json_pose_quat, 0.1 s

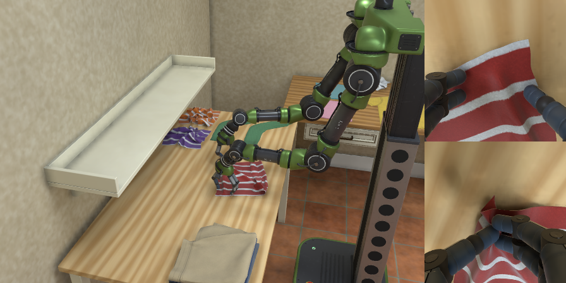R 646 -46 51, 2 0 -100, -84 -54 -1, 0, tips 0 -5 142, 12 5 143, -12 5 144. L 592 160 19, -4 1 -100, 97 -24 -4, 60, tips 0 39 145, 12 -38 147, -12 -38 147. Base. Camera 201 1634 1182, 25 -82 -51, -96 -28 -2
{"right": {"position": [0.646, -0.046, 0.051], "rotation": [0.003, -0.877, 0.481, -0.010], "gripper": 0.000, "thumb": [0.000, -0.005, 0.142], "index": [0.012, 0.005, 0.143], "middle": [-0.012, 0.005, 0.144]}, "left": {"position": [0.592, 0.160, 0.019], "rotation": [0.015, -0.788, -0.615, 0.012], "gripper": 0.060, "thumb": [0.000, 0.039, 0.145], "index": [0.012, -0.038, 0.147], "middle": [-0.012, -0.038, 0.147]}, "base": [0.000, 0.000, 0.000]}

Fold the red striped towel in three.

{"right": {"thumb": [0.000, 0.010, 0.133], "index": [0.012, -0.006, 0.138], "middle": [-0.012, -0.007, 0.138]}, "left": {"position": [0.592, 0.160, 0.014], "rotation": [0.016, -0.788, -0.615, 0.012], "index": [0.012, -0.038, 0.146], "middle": [-0.012, -0.037, 0.146]}}
